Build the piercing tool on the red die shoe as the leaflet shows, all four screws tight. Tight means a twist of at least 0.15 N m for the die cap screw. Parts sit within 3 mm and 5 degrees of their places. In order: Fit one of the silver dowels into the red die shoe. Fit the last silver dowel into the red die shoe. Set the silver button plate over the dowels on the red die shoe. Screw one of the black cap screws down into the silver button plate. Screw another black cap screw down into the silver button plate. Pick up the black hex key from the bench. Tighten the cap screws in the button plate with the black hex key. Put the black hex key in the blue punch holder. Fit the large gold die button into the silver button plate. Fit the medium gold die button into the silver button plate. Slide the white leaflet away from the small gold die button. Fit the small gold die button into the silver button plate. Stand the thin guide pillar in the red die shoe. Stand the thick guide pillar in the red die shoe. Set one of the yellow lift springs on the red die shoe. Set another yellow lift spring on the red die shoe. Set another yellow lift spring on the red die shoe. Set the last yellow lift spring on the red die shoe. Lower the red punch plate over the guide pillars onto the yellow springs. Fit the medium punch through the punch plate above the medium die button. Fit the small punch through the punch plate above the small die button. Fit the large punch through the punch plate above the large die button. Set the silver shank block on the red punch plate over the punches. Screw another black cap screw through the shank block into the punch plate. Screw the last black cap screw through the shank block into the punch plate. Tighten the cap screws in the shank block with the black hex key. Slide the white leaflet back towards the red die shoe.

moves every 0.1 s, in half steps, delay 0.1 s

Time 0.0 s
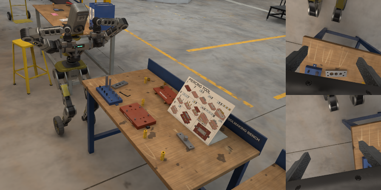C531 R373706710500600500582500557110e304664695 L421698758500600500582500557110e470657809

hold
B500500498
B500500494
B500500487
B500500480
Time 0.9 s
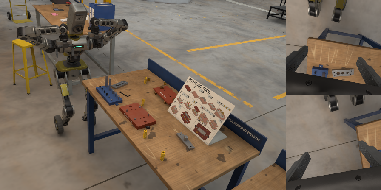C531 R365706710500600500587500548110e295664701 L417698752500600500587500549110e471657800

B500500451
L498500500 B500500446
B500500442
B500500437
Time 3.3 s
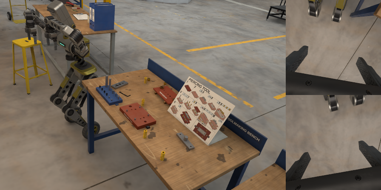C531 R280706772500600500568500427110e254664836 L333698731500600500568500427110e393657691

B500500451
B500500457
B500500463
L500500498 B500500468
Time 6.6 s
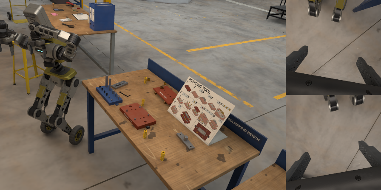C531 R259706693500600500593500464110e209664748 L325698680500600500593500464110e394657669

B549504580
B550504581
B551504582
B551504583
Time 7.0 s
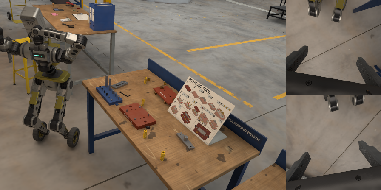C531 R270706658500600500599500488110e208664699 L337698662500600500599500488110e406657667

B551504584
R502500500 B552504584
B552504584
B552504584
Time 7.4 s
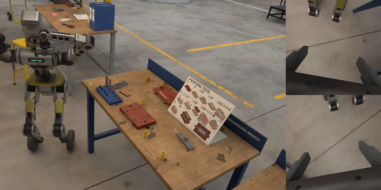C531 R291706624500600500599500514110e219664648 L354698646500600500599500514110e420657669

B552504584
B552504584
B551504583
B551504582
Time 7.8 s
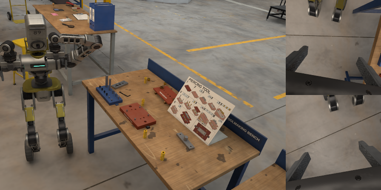C531 R319706598500600500592500540110e244664602 L375698635500600500592500540110e432657674

B550504581
B549503579
B547503577
B546503575
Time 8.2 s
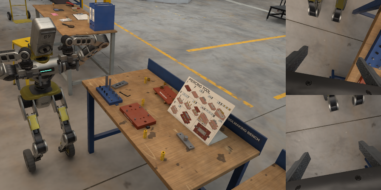C531 R352706580500600500579500561110e279664565 L397698629500600500579500561110e442657682

B545503573
B544503571
B542503568
B540503565
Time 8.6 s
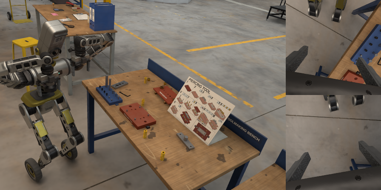C531 R384706571500600500563500577110e317664540 L417698630500600500563500577110e449657691

B538502561
B536502558
R498500500 B534501555
B532501552
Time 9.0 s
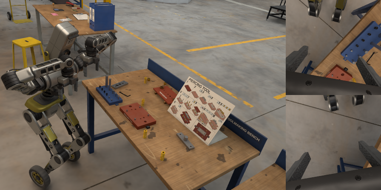C531 R412706570500600500548500588110e353664526 L433698633500600500548500588110e454657700

B529501548
B527501543
B525501539
B522501535
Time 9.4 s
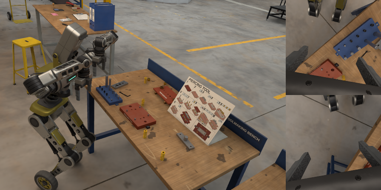C531 R433706572500600500535500594110e382664520 L445698638500600500534500594110e456657707

B519501531
B516500527
B513500522
L500500498 B511500517
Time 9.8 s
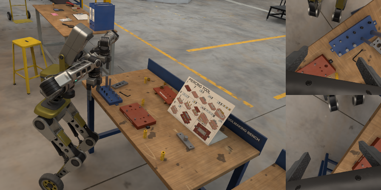C531 R447706575500600500526500597110e402664519 L452698642500600500526500597110e457657712

R498500498 B508500513
B505500509
hold
B501500508
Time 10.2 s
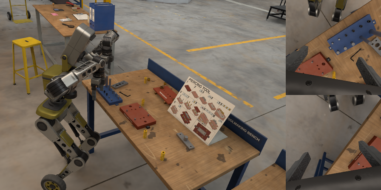C531 R452706576500600500522500597110e410664518 L455698644500600500522500598110e457657714

B500500522
R502500502 B500500539
L500500502 B500500552
B500500560
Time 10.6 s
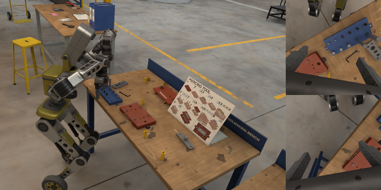C531 R456706582500600500514500599110e418664520 L454698649500600500514500599110e451657719

B500500562
B500500558
B500500548
B500500533
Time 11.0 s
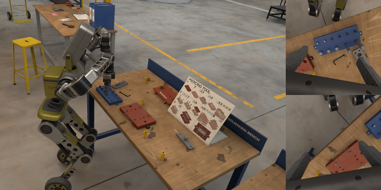C531 R464706596500600500496500600110e438664528 L449698662500600500495500600110e434657729

B500500515
L500500498
hold
hold
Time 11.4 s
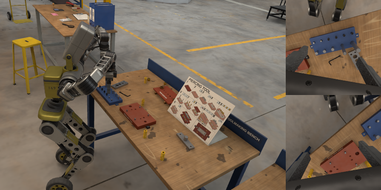C531 R465706599500600500491500600110e444664532 L448698664500600500491500600110e428657732

hold
hold
R500494500 L500494500
R500482500e500482500 L500482500e500482500
R500468500e500466500 L500468500e500466500
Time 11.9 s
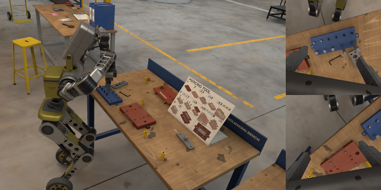C531 R465705599500600500491500600110e444664531 L448697664500600500491500600110e428657732

R500458500e500458500 L500458500e500458500
R500450500e500456502 L500450500e498458498
R500452500e500458502 L500452500e500458498
R500460500e500460500 L500460500e500460500
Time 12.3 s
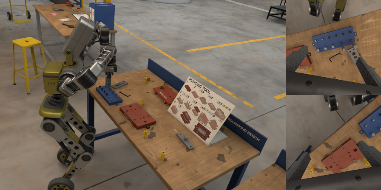C531 R465694599500600500491500600110e444655532 L448687664500600500491500600110e428648732

R500464500e500462500 L500464500e500460500
R500462500e500462500 L500462500e500462500
R500462500e500462500 L500462500e500462500
R500462500e500462500 L500462500e500462500
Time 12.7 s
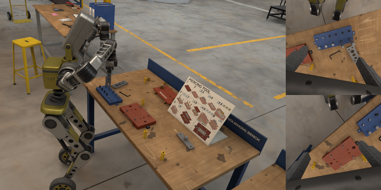C531 R465686599500600500491500600110e444646532 L448678664500600500491500600110e428639732

R500464500e500462500 L500464500e500462500
R500462500e500462500 L500462500e500462500
R500464500e500462498 L500464500e500462502
R500474500e502464498 L500474500e502464502
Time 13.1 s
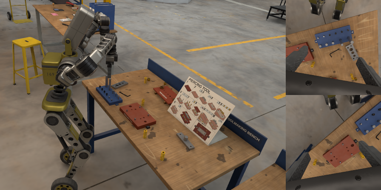C531 R465677599500600500491500600110e444638532 L448670664500600500491500600110e428631732

R500490500 L500488500e502480502
R500498500 L500498500
hold
hold
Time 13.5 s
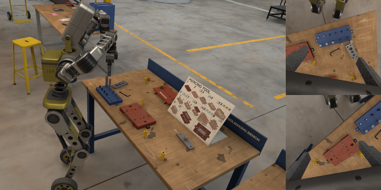C531 R465675599500600500491500600110e444633531 L448668664500600500491500600110e428626732

L500498500
R500500500 L500500500500500500460
R504508490500512500500 L505518497500500500460
R510520477500528500500 L507542493500500500460
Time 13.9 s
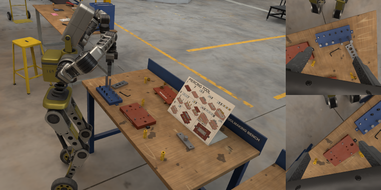C531 R465675599500600500493500600110e444633531 L448668664500600500491500600077e428626732

R521536459500550500500 L514576488500502500460e524516500
R528552440500572500500 L519604483500502500476e535522493
R534564426500588500500 L522620479e545528487
R537570419500598500500 L522624479e549532481
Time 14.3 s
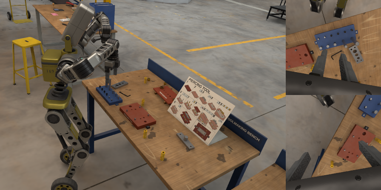C531 R470685588500600500537500593110e441638525 L451687661500600500492500600029e434630731

R537572417500602500500 L522626479500502500500e554534476
R537572417500604500500 L522626479e558538469
R538572415500604500500 L522626479498502498500e558544465
R537572417498602500500e477558468 L522624479498502498500e557550460
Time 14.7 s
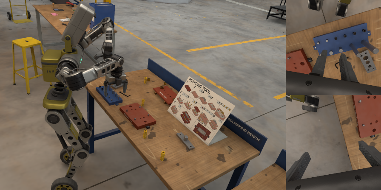C531 R479701570499600501592500539110e434650514 L456716656499600500493500600029e446638725

R534566422498596500500e482556475 L521622481e555556458
R531560430498586500500e483550481 L523618481500502498500e551564457
R525544447498564498500 L519594485e538554465
R515530466498542498500 L512564490e522534475
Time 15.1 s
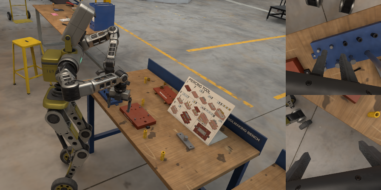C531 R486715553499600500596501471110e430662509 L460743652500600500495500600029e458651716

R509514483500522500500 L507532495
hold
hold
hold
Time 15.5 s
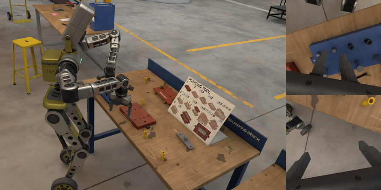C531 R487718550500600500591501457110e429664508 L462749651500600500495500600029e461656712

L500500500
hold
L500512502
L498526502
R500500500 L498534500500500502500
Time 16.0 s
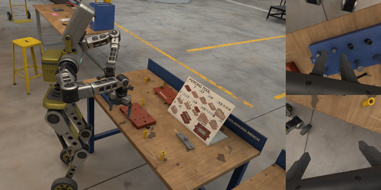C531 R487718550500600500591500458110e429664508 L462750651501600500495500600029e462656712

L500532500
L500520502
hold
hold
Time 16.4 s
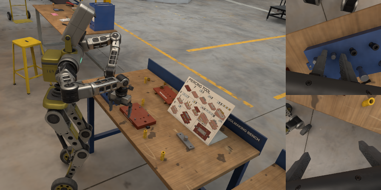C531 R487718550500600500591500458110e429664508 L461756651500600500495500600029e463660711

L500500500500500500471
hold
hold
hold
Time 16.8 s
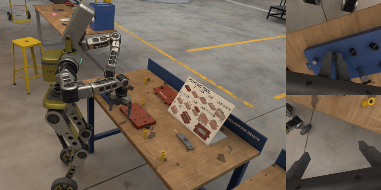C531 R487718550500600500591500458110e429664508 L461756651500600500495500600009e463661711

hold
hold
L500478500
L505456497
L529442482
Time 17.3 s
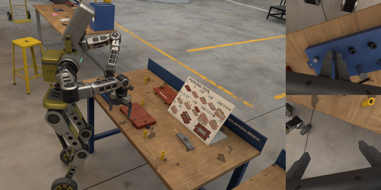C531 R487718550500600500591500458110e429664508 L461753651500600500495500600009e463659711

L558440465
L583456448
L599480439
L603492437e521520432
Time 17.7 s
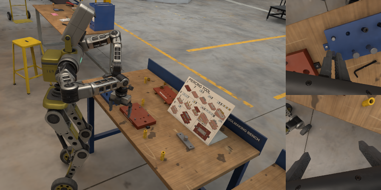C531 R487718550500600500591500458110e429664508 L476742642499600500495500600009e463655708

L605496436
L605498436
L603504437
L592518446
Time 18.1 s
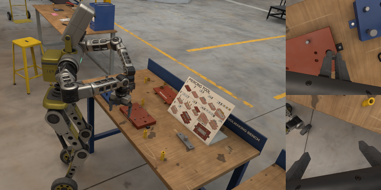C531 R487718550500600500591500458110e429664508 L499741628499600500495500600009e467662691

L574532457
L544540475
L520540489
L507526497
